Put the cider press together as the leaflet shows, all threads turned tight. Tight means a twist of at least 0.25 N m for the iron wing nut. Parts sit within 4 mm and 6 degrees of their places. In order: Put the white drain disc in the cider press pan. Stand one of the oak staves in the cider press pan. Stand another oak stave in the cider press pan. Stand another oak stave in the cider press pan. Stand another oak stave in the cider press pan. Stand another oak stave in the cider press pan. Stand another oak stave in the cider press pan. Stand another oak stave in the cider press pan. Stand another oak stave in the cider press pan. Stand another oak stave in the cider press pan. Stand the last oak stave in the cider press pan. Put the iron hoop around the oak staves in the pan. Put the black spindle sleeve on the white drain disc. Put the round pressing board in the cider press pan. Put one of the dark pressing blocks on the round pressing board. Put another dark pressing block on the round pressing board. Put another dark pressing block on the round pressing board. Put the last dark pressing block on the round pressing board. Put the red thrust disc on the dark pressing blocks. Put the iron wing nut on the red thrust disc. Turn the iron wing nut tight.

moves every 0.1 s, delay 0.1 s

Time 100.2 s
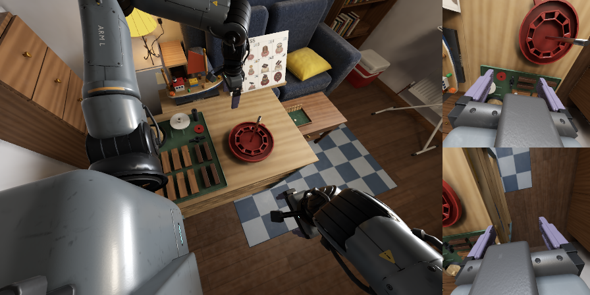C565 R555634256500600500533500406094e548513198 L508625371500600500533500406094e439532358

hold
R500497500 L500497500
R500490500e500491500 L500490500e500491500
R500482500e500482500 L500482500e500482500
R501477501e499477500 L501476501e500477500
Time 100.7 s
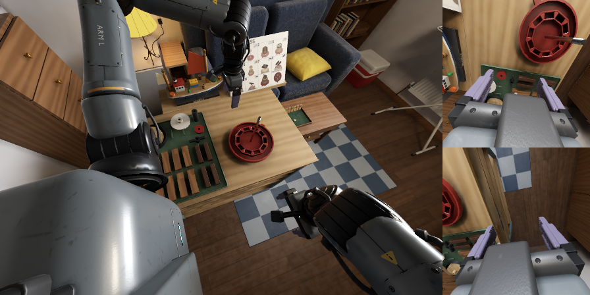C565 R555633256500600500533500406094e548513198 L508624371500600500533500406094e439531358

R500475500e499477498 L500475500e500477499
R500477500e499478499 L500477500e500478499
R500480500e500480500 L500481500e500480500
R500486500e502483502 L500486500e501483502
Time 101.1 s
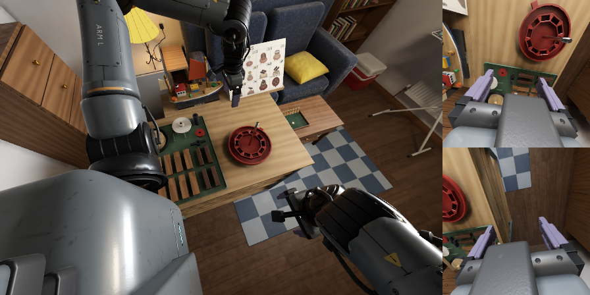C565 R555632256500600500533500406094e548513197 L508623371500600500533500406094e439531357

R500493500e502490503 Le501490502
L500499500
hold
R500500500
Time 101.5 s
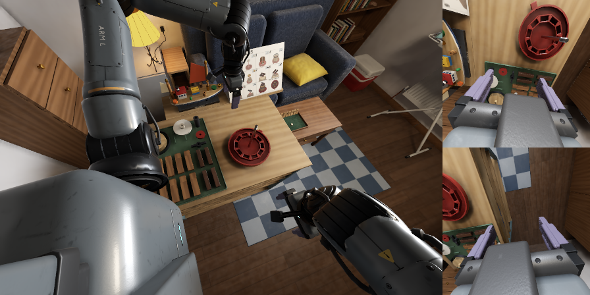C565 R555634256500600500533500406094e548513198 L508625371500600500533500406094e439532358

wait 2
B501499503
B503496510
B505493517
B508491524
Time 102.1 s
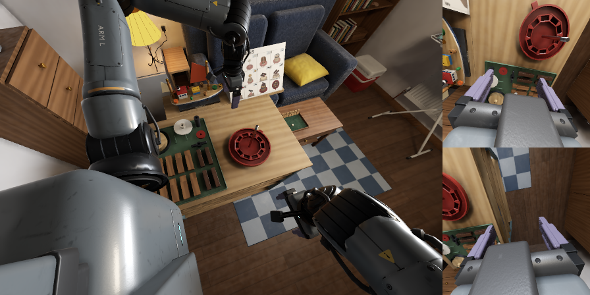C565 R555634256500600500533500406094e549513199 L508625371500600500533500406094e439531357

B510488530
B512486536
B514483542
B516481549
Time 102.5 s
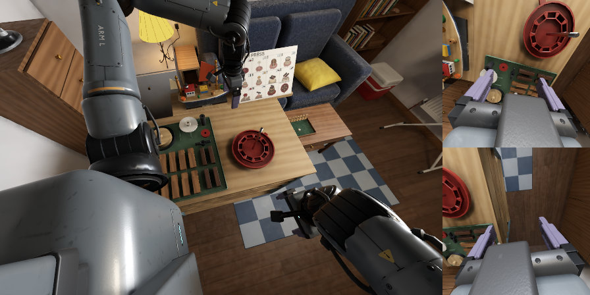C565 R555634256500600500533500406094e550513199 L508625371500600500533500406094e438532357

B518479554
B519478559
B521476564
B523474568
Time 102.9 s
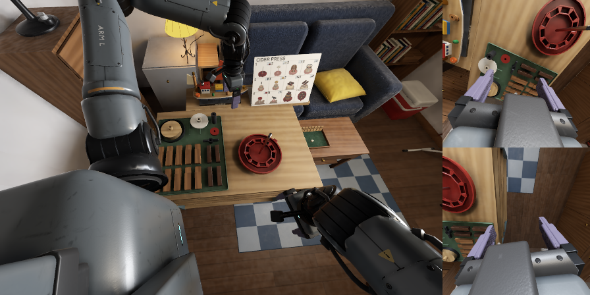C565 R555634256500600500533500406094e550513200 L508625371500600500533500406094e437532356

B524473572
B525472575
B526471578
B528470580
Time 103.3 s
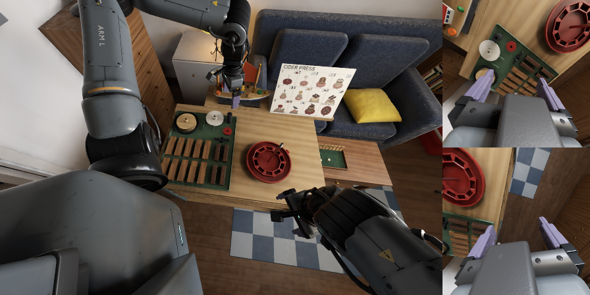C565 R555634256500600500533500406094e551513200 L508625371500600500533500406094e437532356

B528469582
B528469583
B528469584
B529469584
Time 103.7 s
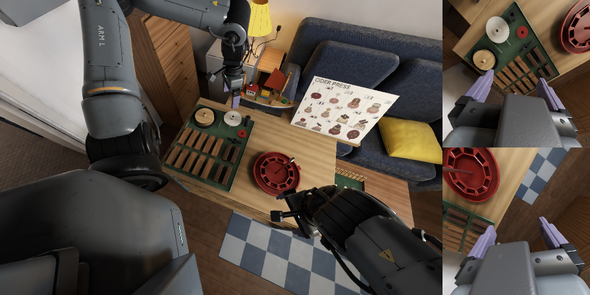C565 R555634256500600500533500406094e548513198 L508625371500600500533500406094e439532358

B528469583
B528470581
B527470580
B526471578
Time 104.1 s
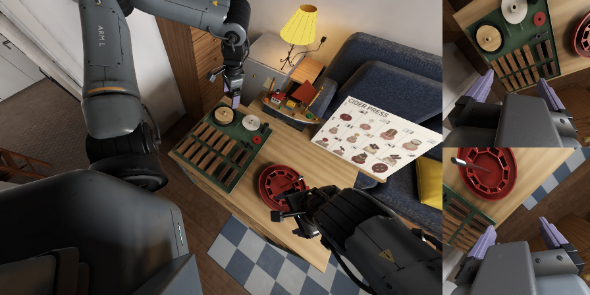C565 R555634256500600500533500406094e551513200 L508625371500600500533500406094e437532356

B525472575
B524473571
B523475567
B521476564
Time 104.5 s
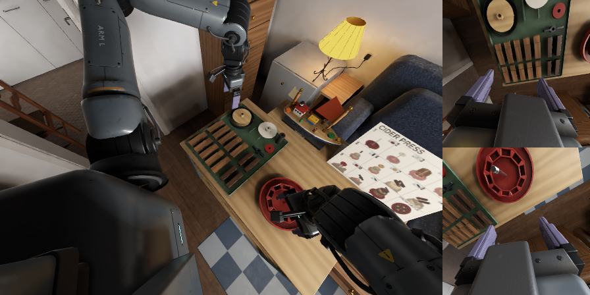C565 R555634256500600500533500406094e550513200 L508625371500600500533500406094e437532356

B519478559
B517480553
B516482547
B514484542
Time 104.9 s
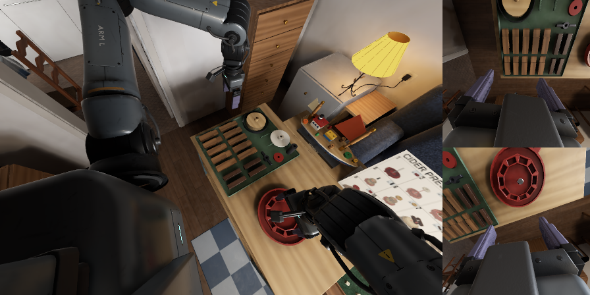C565 R555634256500600500533500406094e550513199 L508625371500600500533500406094e438532357

B512486536
B509488529
B507491522
B505494516
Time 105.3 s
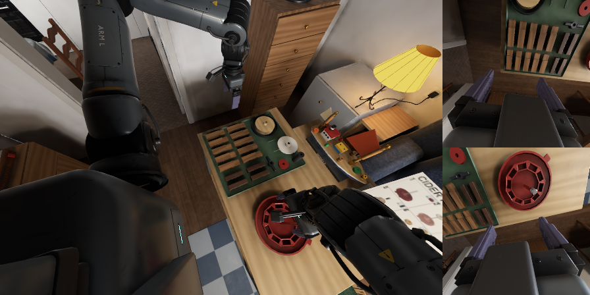C565 R555634256500600500533500406094e548513198 L508625371500600500533500406094e439532358

B503497509
hold
hold
hold
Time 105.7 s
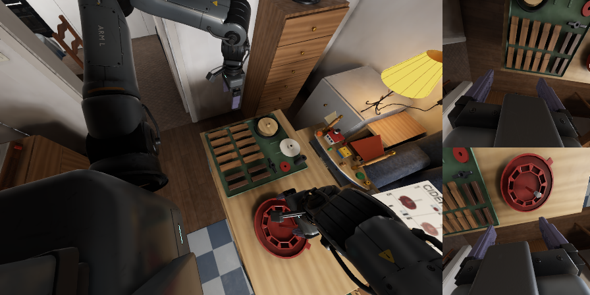C565 R555634256500600500533500406094e548513198 L508625371500600500533500406094e439531358

L500501501
L500502502500499499500
L500505505499498497500
L500508508498497496500
L501512510498496495500e490513504
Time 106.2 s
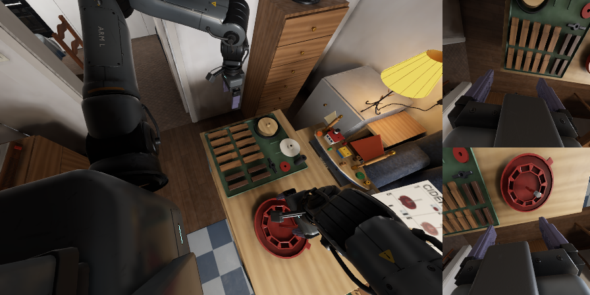C565 R555634256500600500533500406094e548513198 L508626372503600499535498406094e437535359

L502516512498495493500e488515504
L502520513497494492500
L504524513497493491500
L506529513497493491500e486531507
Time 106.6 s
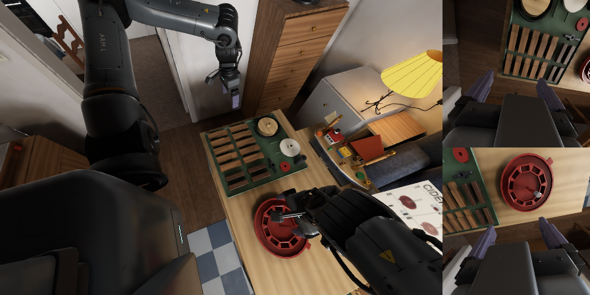C565 R555634256500600500533500406094e548513198 L509634378514599496542490410094e431543361

L509534511496493490500e489536507
L513538508496493490500e493540507
L517542504497494490500e496540506
L522545499497495491500e501541506
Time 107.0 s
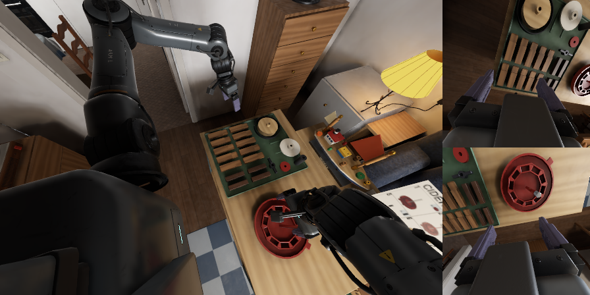C565 R555634256500600500533500406094e548514198 L514650382528596492549479416094e428561364

L527547494497496491500e509542504
L533546489498497492500e514542504
L538546484499498492500e520541502
L544543479500499493500e528537501
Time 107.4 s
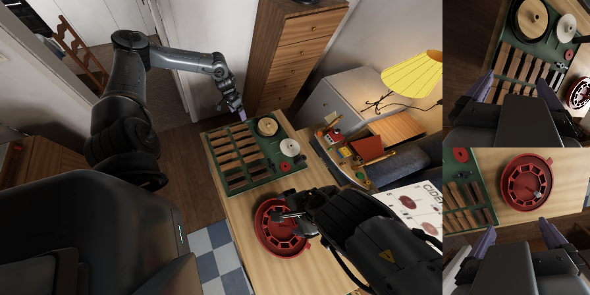C565 R555634256500600500533500406094e548513198 L524668380539591490550470419094e431575365

L546540475501501494500e531533499
L549534473503503494500e537529498
L550529472505504494500e539525496
L551522472506505495500e542518495
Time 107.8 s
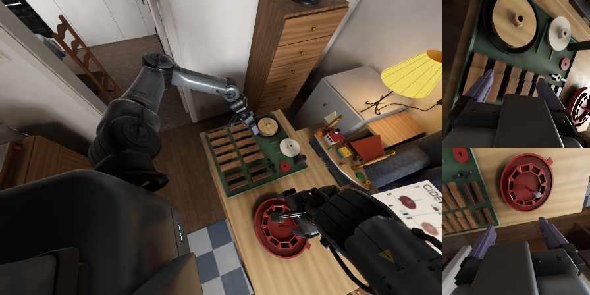C565 R555634256500600500533500406094e548513198 L548687368549587491545466417094e450593365

L550517474508506495500e544511494
L550510477509506495500e544506492
L546505479510506495500e542503491
L544500483511506495500e540499491
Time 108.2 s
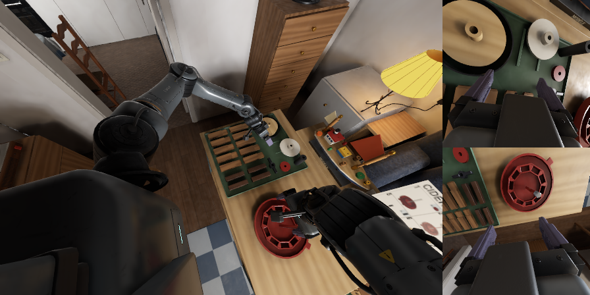C565 R555634256500600500533500406094e548513198 L567693358554584496536473411094e465596363

L541496487511506495500e536494491
L538492490511506495500e534493490
L533490493511505495500e528492491
L529489495510504496500e526491491
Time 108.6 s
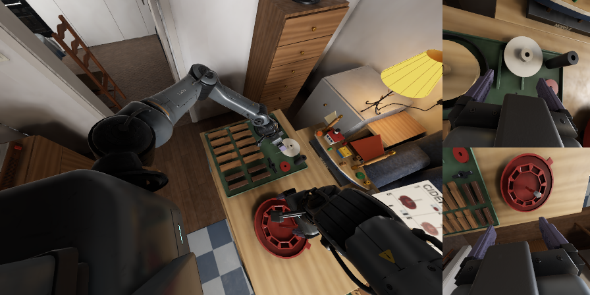C565 R555634256500600500533500406094e548514198 L588691352561579505525488404094e484593358

L524489497508504497500e522492492
L520490498507503497500e517493493
L514493499505502497500e512495495
L509495499503501498500
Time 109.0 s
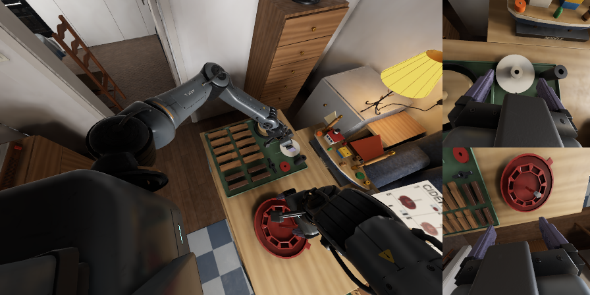C565 R555634256500600500533500406094e548514198 L598687351565575511519498402094e492590355

hold
hold
L500499501
hold
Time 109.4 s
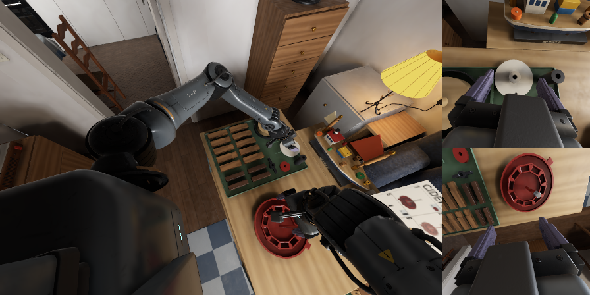C565 R555634256500600500533500406094e548514198 L599686351566574512519500402094e493590355

hold
hold
L500500501
hold
hold
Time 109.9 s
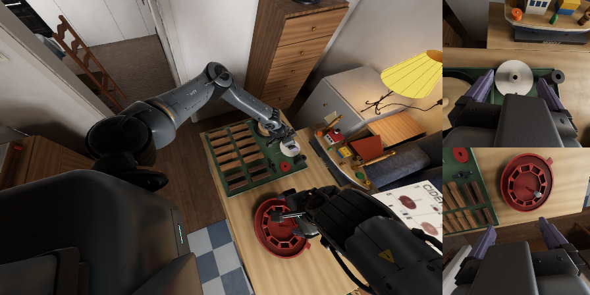C565 R555634256500600500533500406094e548514198 L599685351566574512519500402094e493590355

R500500499500502500460 L500501500500500500460
R503499496500510500460 L503508500
R507499493500519500460 L507517500
R511498488500530500500 L509523499
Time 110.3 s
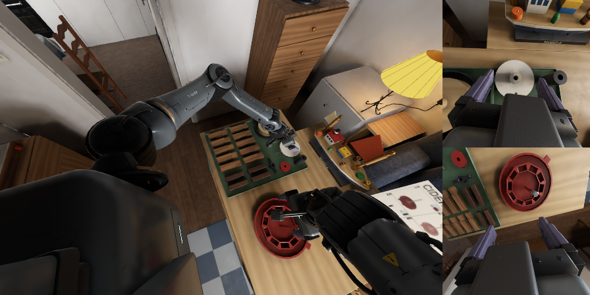C565 R556634255500600500519500402094e550514196 L601689352566574512519500402089e495592353

R513498485500538499500 L509524499
R514497484500542499460 L508523500
R514497484500543500464 L507519500501501500460
R514497484500543500500e509504482 L504510500501501500460
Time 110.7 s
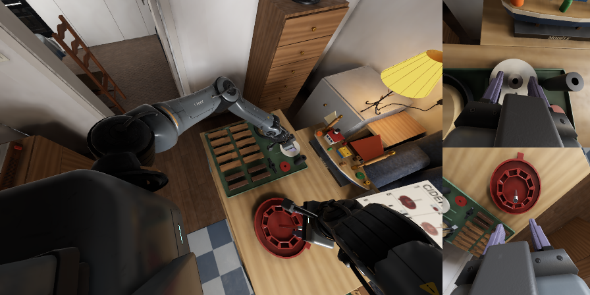C565 R562633248501600500459500409054e556516188 L605699352566574512518500402040e500599347

R514497484499543499500 L501501500500500500460
R514497484499543499500 L499487500e499489506
R515498483500543500500 L500473498e496479512
R515497484500544500500 L499459492500501500500e491473517
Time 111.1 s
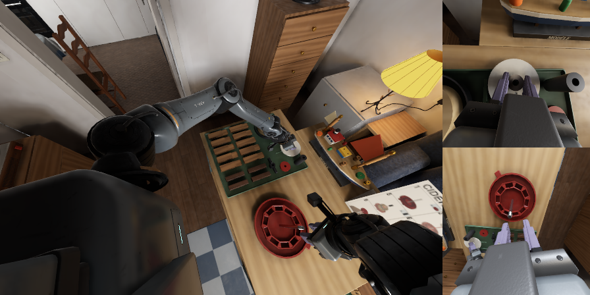C565 R569632241501600499412500453030e559519180 L605694351566574512518500402032e499595349

R514497483499544500500 L494453483500502500500e487471519
R514497484499543500500 L490454471500503500500e485473517
R515498484499543500500 L488460460500505500500e489477512
R515498483499543500500 L486465454500506500500
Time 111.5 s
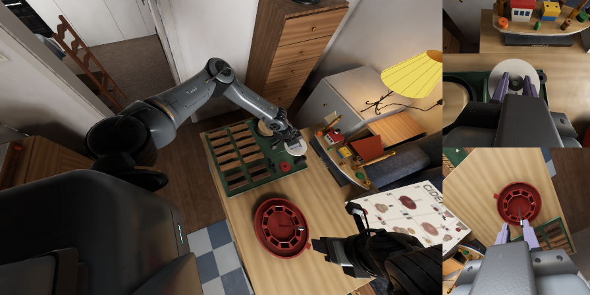C565 R575630234499600498402499517030e563522171 L601675339566574509513500401032e493584356

R514497483499543500500 L485468452500506500500
R514497484499543500500 L484469451499506500500
R514497484499544500500e503507483 L485468451499506500500
R515497484499544500500e503506483 L485468451500506501500e506485498
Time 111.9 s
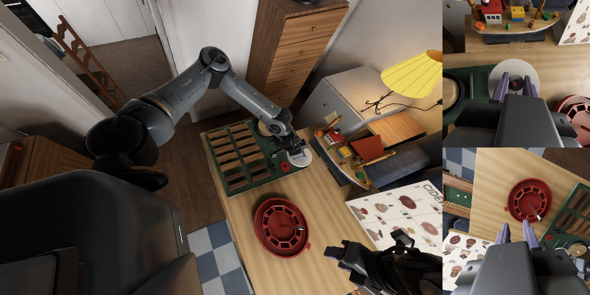C565 R581629227497600498433500574030e565526163 L594660318567574503505500400032e491578358

R515498484499543501500e503508482 L485468451500506501500e509484496
R514499485500543502500e504510483 L486468451500506500500e512485494
R512501486499543502500 L485469451500506500500e514486491
R512502488499543503500 L485470450500506500500e518484488
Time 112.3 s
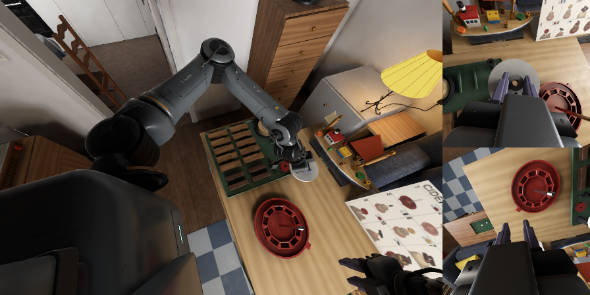C565 R588629220494600500492500600030e567530156 L588647297567574497496500400032e496572356

R512504490501543505500 L484472450500506500500
R511505491502543506500 L484476448500505500500
R510507492503543506500 L483481446500504500500
R510509494505542507500 L483487444500504500500e533489468
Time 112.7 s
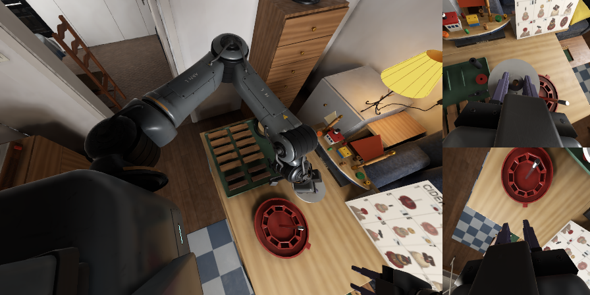C565 R593631216488599509555500584030e569538147 L581636274567574492488500401032e507566347

R509511496507542507500 L483493444500504500500e536488462
R507513498509542507500 L483498447500503501500e533492459
R506516500511541506500 L484502451500502501500e531497457
R505517502514540504500 L488505464500502500500e521502468
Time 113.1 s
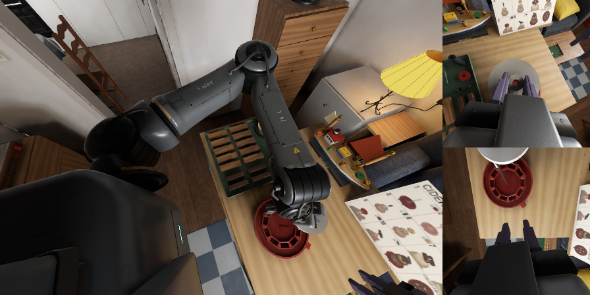C565 R596637215489595529594500535030e568550132 L574635251566575489483500401032e522563330

R505518504516540502500e483530459 L493508479e512503481
R503521506517539500500e481529461 L496508491
R503520508517536498500 L500504497
R501517507514529497500 L500503500
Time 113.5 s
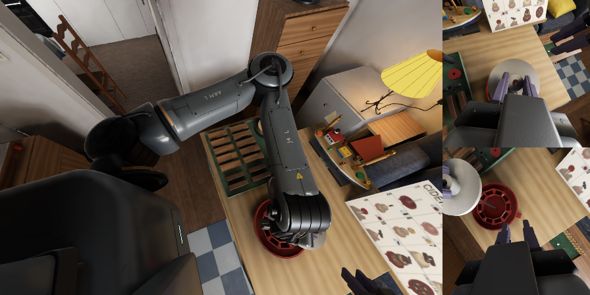C565 R598644217508586550599500484030e563559120 L573637245566574488482500402032e526564325

R501513505510520496500 L500501501
R501506503506510497500
hold
R500500500
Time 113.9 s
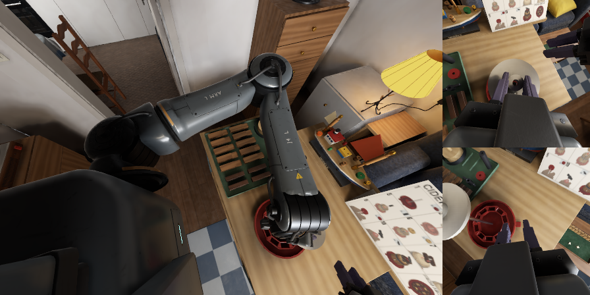C565 R598649219525579556591500459030e559567113 L573638245566574488482500402032e526564325

R500501500500500500500
hold
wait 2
R500500501 L501500499
hold
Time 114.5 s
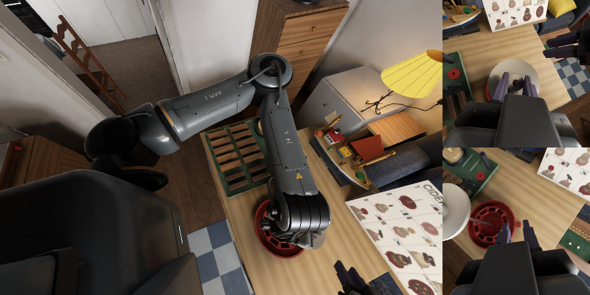C565 R598649219525579556591500459030e559567113 L573638245566574488482500402032e526564325

L500500500
hold
hold
L499504500500500501500
L498509500500500502500
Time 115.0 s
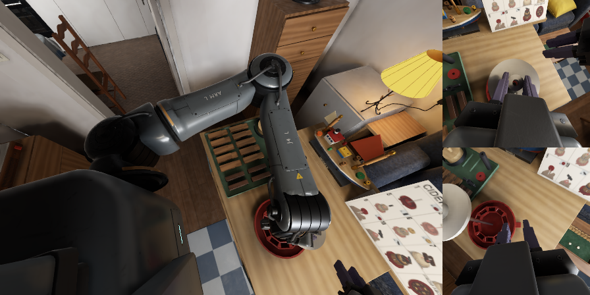C565 R598649219525579556591500459030e559567113 L573638245566574488482500402032e526564325

L498510500
L499508500
L500505500
hold
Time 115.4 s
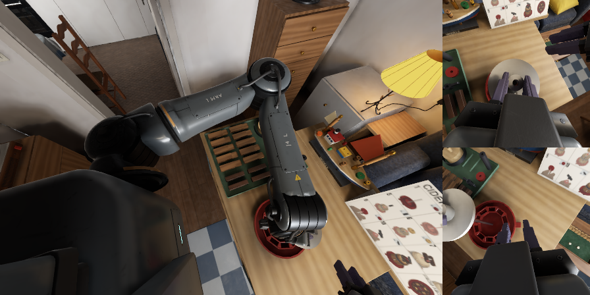C565 R598649219525579556591500459030e559567113 L572642245565576488482500402032e526567325

hold
hold
L500512500
L500526500
L499539500e499523501
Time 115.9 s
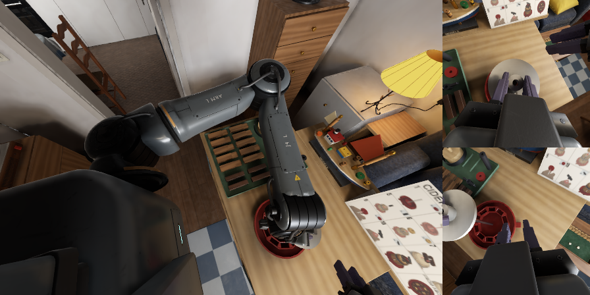C565 R598649219525579556591500459030e559567113 L572646245564576488482500402032e526572325

L500545500e498525500
L500549500e497527500
L499550500e496527498
L499549500e498522496
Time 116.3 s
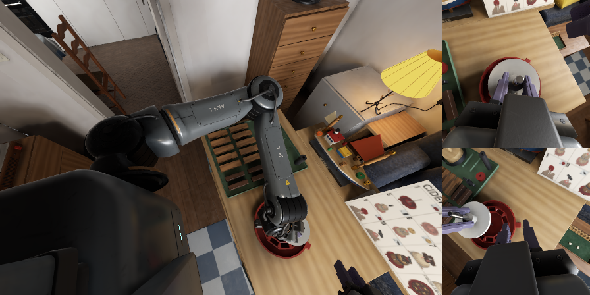C565 R598649219525579556591500459030e559567113 L572666245564576489483500402032e525583324

L499549500e500519492
L500548500e502518488
L500545500e502518487
L499535500e501515489
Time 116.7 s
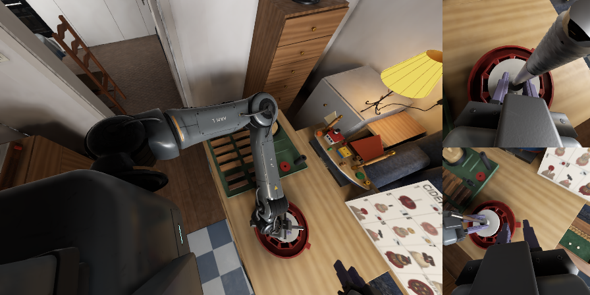C565 R598649219525579556591500459030e559567113 L572687245565575489483500402032e525591320

L500523500500500500517e498514495
L500512500e497510499
hold
hold
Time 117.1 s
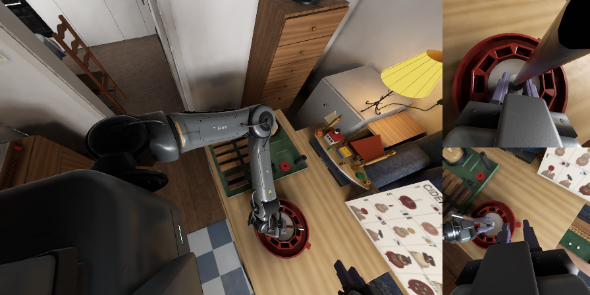C565 R598649219525579556591500459030e559567113 L572696245565575489483500402032e525595318

hold
hold
L499498500
L492488501
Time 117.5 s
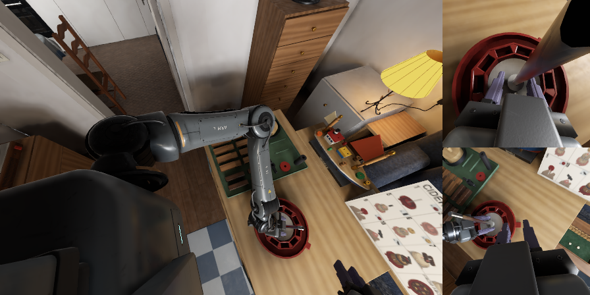C565 R598649219525579556591500459030e559567113 L572696245565576489483500402049e525595318

L485476504
L477470510500499502500e491490523
L471469518501497504500e487492527
L467478531501494508500e480498530
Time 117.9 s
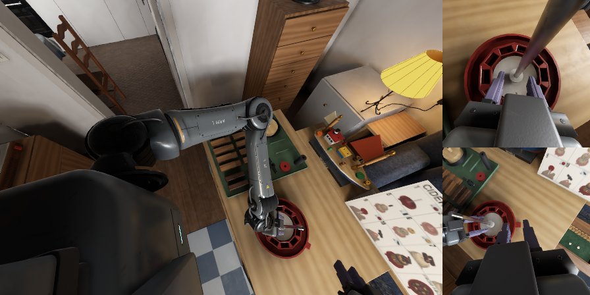C565 R598649219525579556591500459030e559567113 L564686248563577489484500401049e521592328

L465490542501491511500e477501531
L464497549502490513500e477498530
L464499551502489514500e478493529
L463499552501489515500e475488529
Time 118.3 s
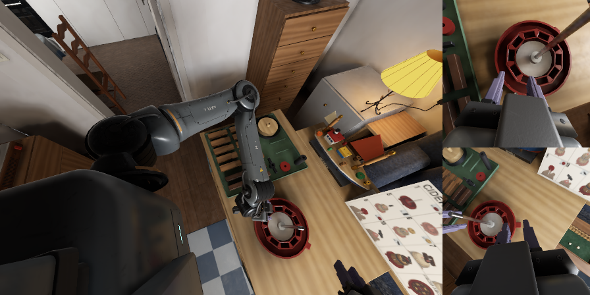C565 R598649219525579556591500459030e559567113 L549681266551586498496500400049e510590341

L462500552500489515500e470485532
L462500552499489515500
L463500552499489515500
L463499552499489515500
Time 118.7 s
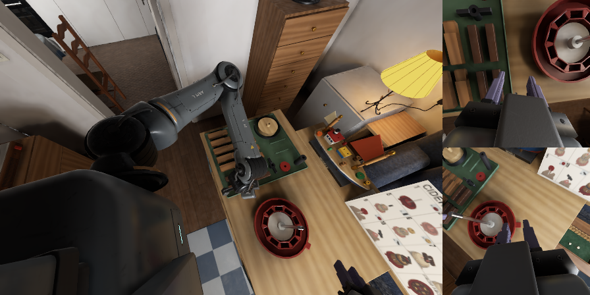C565 R598649219525579556591500459030e559567113 L532680288530595503513499401049e493584356

L463499551498489515500e452484526
L464501549497489514500e449486523
L466505546497490513500e451492517
L473517537497492510500e464498510
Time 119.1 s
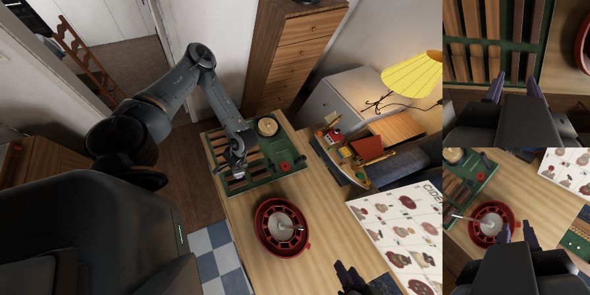C565 R598649219525579556591500459030e559567113 L516681310509600502529500404049e471579365

L481528525498495507500
L490531513
L497528505500499501500
L500517501
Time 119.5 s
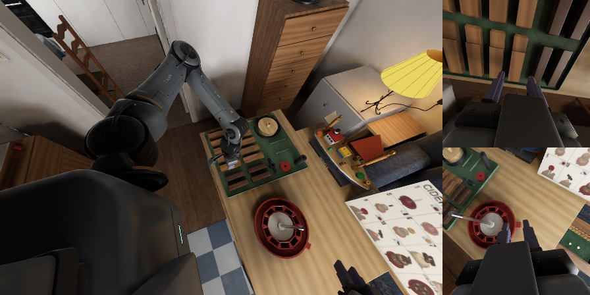C565 R598649219525579556591500459030e559567113 L508692319500600500535500406049e467582366

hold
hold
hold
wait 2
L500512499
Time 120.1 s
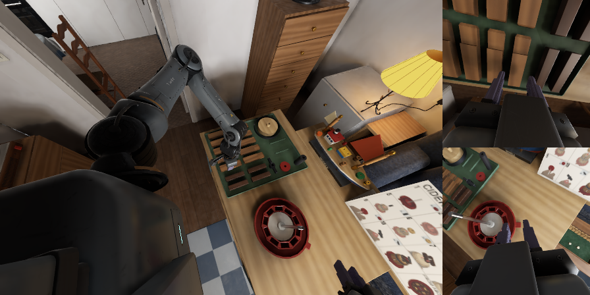C565 R598649219525579556591500459030e559567113 L508695320500600500535500406049e467583365

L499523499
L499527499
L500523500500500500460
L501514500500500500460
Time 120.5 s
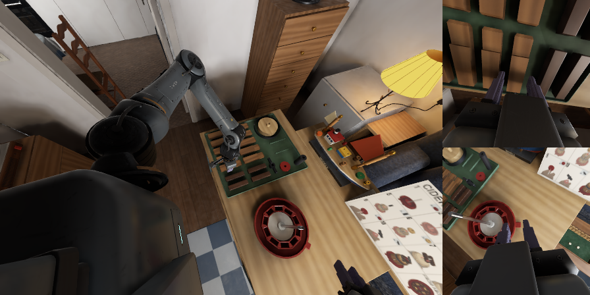C565 R598649219525579556591500459030e559567113 L508703319500600500535500406049e470587364

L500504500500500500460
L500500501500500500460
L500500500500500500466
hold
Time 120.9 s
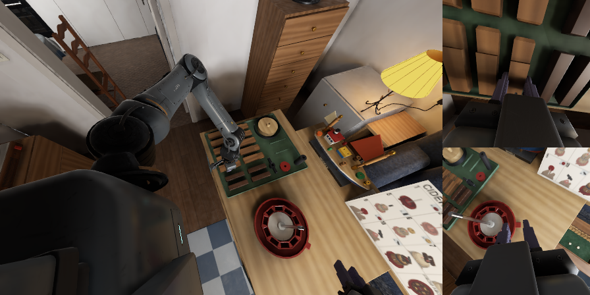C565 R598649219525579556591500459030e559567113 L508706319500600500535500406033e471589364

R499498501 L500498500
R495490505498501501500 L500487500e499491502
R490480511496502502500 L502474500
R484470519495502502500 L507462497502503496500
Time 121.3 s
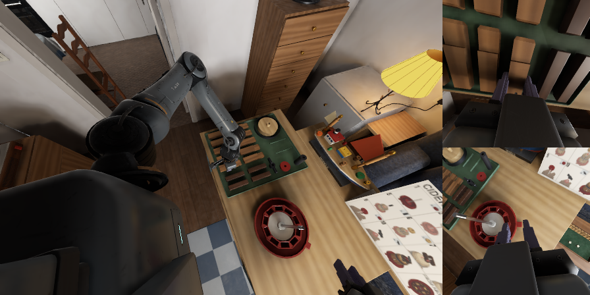C565 R596645221525581554591500458030e560565115 L509701319500600500535500406033e470586364

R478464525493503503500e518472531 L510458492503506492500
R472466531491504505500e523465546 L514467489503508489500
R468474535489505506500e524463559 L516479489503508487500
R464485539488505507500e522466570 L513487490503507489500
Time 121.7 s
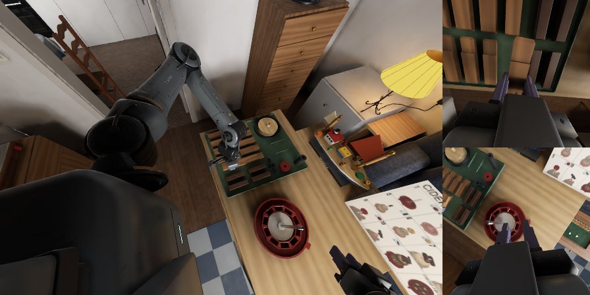C565 R584631234522588542588500453030e569551133 L514686315516599504525500403033e466581366

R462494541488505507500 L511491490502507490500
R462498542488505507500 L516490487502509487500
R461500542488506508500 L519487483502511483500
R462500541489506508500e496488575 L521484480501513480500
